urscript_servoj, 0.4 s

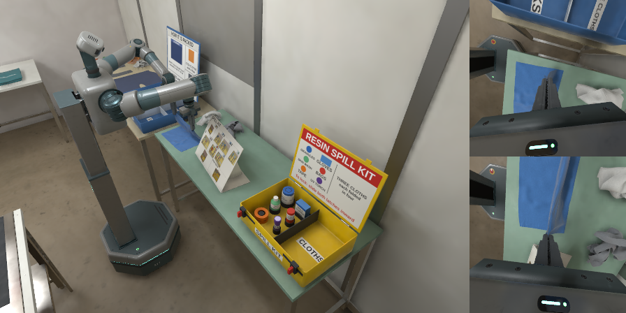R joints 102 25 -124 115 -92 59 -5, 522 -106 1004, 1 1 -100, 100 4 1, 3. L joints 98 33 -120 117 -96 65 -165, 518 157 999, 0 1 -100, 93 37 1, 3. Torso joints 854. Base. Camera -176 -1662 2094, 43 65 -63, 82 -57 -4
servoj([1.7843, 0.4342, -2.1615, 1.9985, -1.6083, 1.0321, -0.0954]) # right
rq_move(250) # right
servoj([1.7159, 0.5834, -2.0879, 2.0418, -1.6735, 1.1317, -2.8865]) # left
rq_move(250) # left
set_torso([0.854])
set_base([0.000, 0.000, 0.0000])

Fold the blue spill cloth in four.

servoj([1.7349, 0.4238, -2.2057, 2.0663, -1.7282, 0.9975, 0.0280]) # right
rq_move(246) # right
servoj([1.6688, 0.5765, -2.1366, 2.1142, -1.7880, 1.0971, -2.8865]) # left
rq_move(255) # left
set_base([0.000, 0.000, -0.0001])
